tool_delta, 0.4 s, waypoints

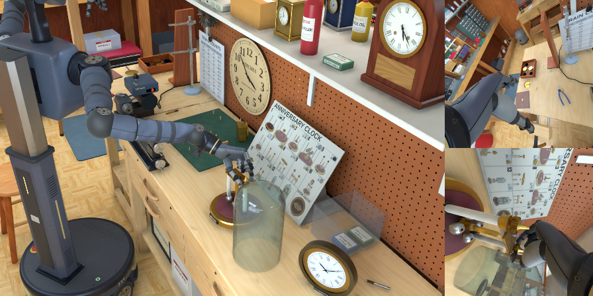R 79 938 1268, 38 56 -73, 89 0 46, 14, tips 15 27 125, 15 68 126, 6 43 74, -10 40 66, -21 39 60. L -581 654 2196, 0 100 0, -48 0 -88, 96, tips 15 12 123, 21 -106 124, 4 -106 125, -13 -107 122, -28 -104 102. Base. Camera 1111, 0 54 84, 100 0 0

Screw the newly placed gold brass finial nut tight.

R500500500500500500486t501511498i501489498m500500500r500500500l500500500 L500500500 B500500500
